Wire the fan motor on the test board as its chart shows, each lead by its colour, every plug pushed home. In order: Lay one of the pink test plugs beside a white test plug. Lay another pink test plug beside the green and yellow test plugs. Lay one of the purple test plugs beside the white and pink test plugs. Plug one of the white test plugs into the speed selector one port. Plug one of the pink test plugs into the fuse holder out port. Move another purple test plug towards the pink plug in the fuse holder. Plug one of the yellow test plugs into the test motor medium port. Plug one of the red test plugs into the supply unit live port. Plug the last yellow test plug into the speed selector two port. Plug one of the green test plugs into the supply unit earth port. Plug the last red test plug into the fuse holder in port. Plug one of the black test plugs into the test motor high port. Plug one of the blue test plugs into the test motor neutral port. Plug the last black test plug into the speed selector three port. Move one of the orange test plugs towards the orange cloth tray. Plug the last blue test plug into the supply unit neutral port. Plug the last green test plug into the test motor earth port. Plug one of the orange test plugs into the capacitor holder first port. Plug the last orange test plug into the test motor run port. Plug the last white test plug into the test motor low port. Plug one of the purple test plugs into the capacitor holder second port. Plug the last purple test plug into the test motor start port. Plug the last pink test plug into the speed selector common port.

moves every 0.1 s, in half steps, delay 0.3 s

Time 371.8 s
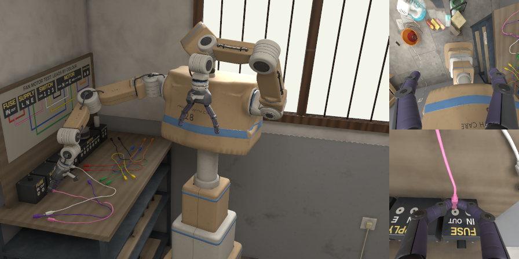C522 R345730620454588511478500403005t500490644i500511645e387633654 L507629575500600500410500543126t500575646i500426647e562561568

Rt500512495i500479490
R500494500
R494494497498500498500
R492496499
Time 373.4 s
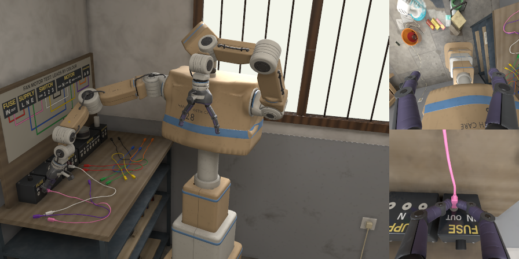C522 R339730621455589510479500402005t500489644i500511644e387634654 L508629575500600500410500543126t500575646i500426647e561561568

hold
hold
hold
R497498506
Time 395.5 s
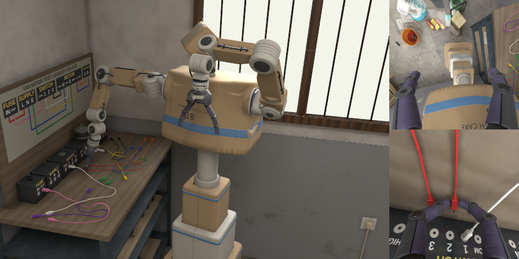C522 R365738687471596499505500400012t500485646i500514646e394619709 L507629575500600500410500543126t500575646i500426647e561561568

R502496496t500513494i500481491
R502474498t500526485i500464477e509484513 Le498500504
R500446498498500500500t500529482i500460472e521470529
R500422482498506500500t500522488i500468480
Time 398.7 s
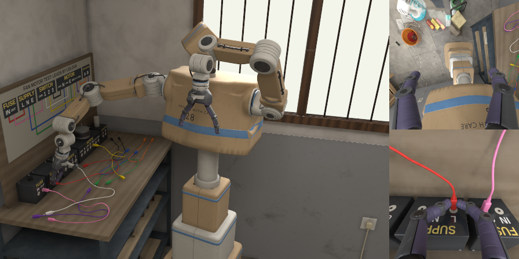C522 R343729637470595506478500402005t500488645i500510645e384631671 L507629575500600500410500543126t500575646i500426647e561561568

hold
R485500508
R485500508
hold
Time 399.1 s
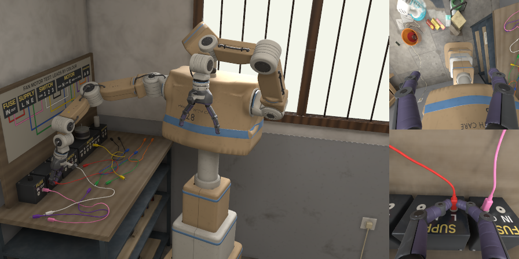C522 R342730637471595506478500402005t500489644i500510645e385631671 L508629575500600500410500543126t500575646i500426647e561561568

hold
R498496504
R506496501502502502500
R506496499
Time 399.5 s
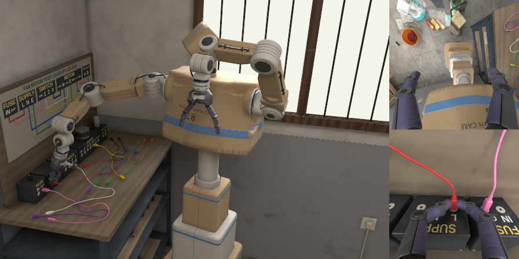C522 R342730637471595506478500402005t500489644i500510645e384631671 L508629575500600500410500543126t500575646i500426647e561561568

hold
R506494501
hold
Rt500528484i500460472
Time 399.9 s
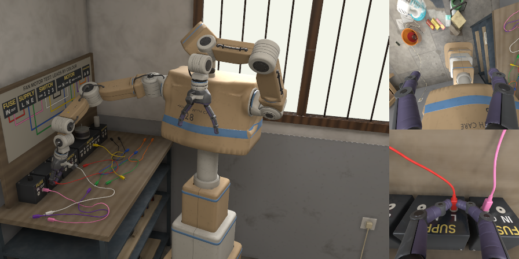C522 R342730637470595507478500403005t500489644i500510645e384631671 L507629575500600500410500543126t500575646i500426647e561561568

Rt500523487i500467479
Rt500508497i500487495
Rt500499500i500501500
Rt500497500i500503500
R506492501t500496499i500504499
R518470498t500485500i500516500
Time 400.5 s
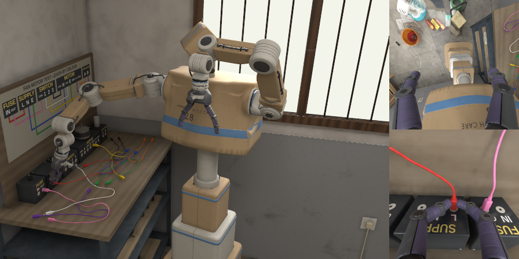C522 R343729637470595507478500403008t500487645i500511646e384631671 L507629575500600500410500543126t500575646i500426647e562561568

R532450500500498500500
R561446513500488500500t500491501i500511501
R585452528500472500500
R584472536500444500500
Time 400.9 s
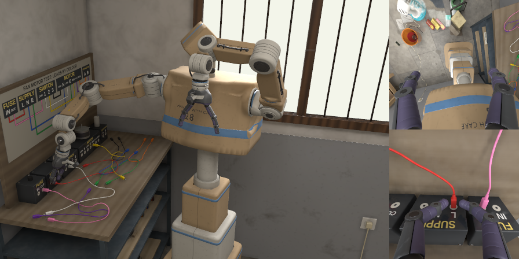C522 R346724636470595507478500402033t500474645i500524646e384628674 L507629575500600500410500543126t500575646i500426647e562561568

R580490542500422498500
R575500543500412498500
R573500543500408498500
R572500541500410498500t500499500
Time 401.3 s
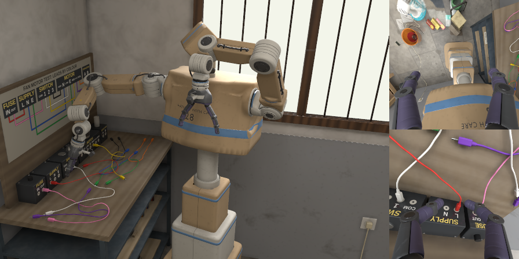C522 R363718643469595495517500401039t500472646i500528646e387622693 L507629575500600500410500543126t500575646i500426647e562561568

R572500541500408498500e540470571
R570500541500408498500e537476557
R570502541500410498500e531476542
R570502541500410498500e525478529
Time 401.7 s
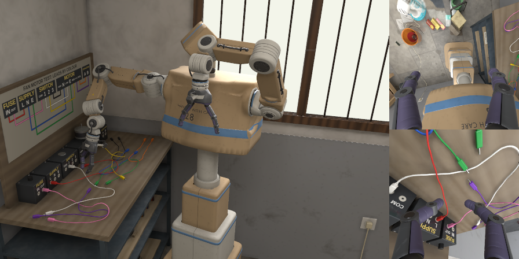C522 R379718652480595478575501434040t500471646i500528646e395615710 L507629575500600500410500543126t500575646i500426647e562561568

R572500539500408500500e521480525
R570500539500410500500e514484516
R570500539500408500500e506490503
R570504537500410500500e498496496
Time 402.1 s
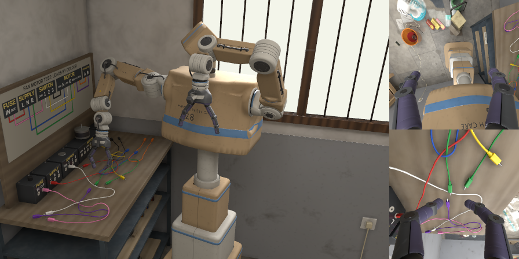C522 R395719660499596471600500496040t500471646i500528646e401610718 L507629575500600500410500543126t500575646i500426647e562561568

R568510534500416500500
R553522527500438500500
R536532518502464500500
R519522510502482500500
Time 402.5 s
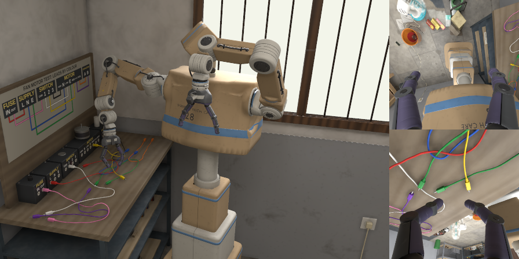C522 R410721668517596476580500560040t500471646i500528646e401609718 L507629575500600500410500543126t500575646i500426647e562561568

hold
hold
hold
hold
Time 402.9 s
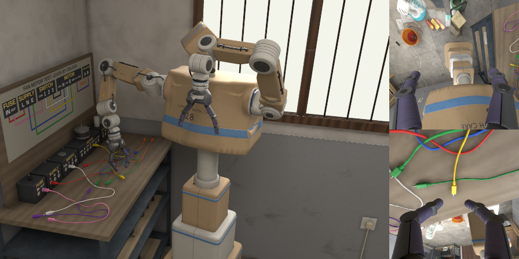C522 R415726670521596480568500573040t500471646i500528646e398611714 L507629575500600500410500543126t500575646i500426647e561561568

hold
R500498500
hold
R502498500
hold
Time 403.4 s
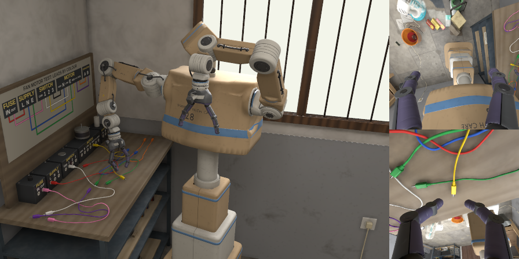C522 R414726670521596480569500573040t500471646i500528646e398611714 L507629575500600500410500543126t500575646i500426647e562561568

hold
R504514500t500504500i500495500
R504532500
R502538500498498500500t500504500
R502538502t500504500i500495500
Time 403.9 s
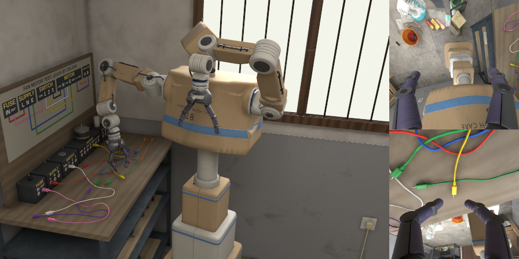C522 R414727670521596480569500573039t500472646i500527646e397612713 L507629575500600500410500543126t500575646i500426647e562561568

R504532502t500504500
R504524500t500504500i500496500
R504514500t500504500i500495500
R502506500t500504500
